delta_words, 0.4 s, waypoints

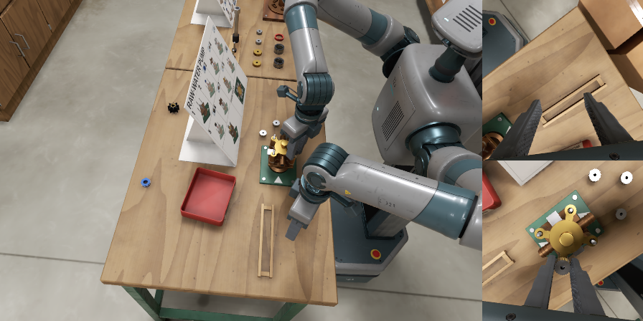R 206 813 580, 0 100 1, 76 0 65, 24. L 186 773 337, 0 100 0, -52 0 -85, 69. Base. Camera 944, 5 83 55, 100 -6 0

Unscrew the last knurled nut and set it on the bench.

R up 4 tipaway 0 close 24 L right 0 B500500500
